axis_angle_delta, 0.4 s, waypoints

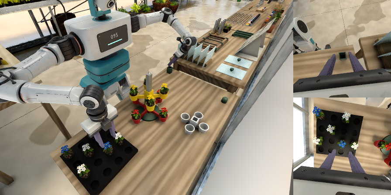R 440 -349 169, 0 0 -100, 1 100 0, 53. L 248 479 99, -50 1 -87, 3 100 0, 54. Base. Camera 787 -501 749, -46 56 -69, 77 64 0

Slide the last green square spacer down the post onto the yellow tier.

left position: -1.3 0.1 -5.8
base: 0.0 0.0 0.0
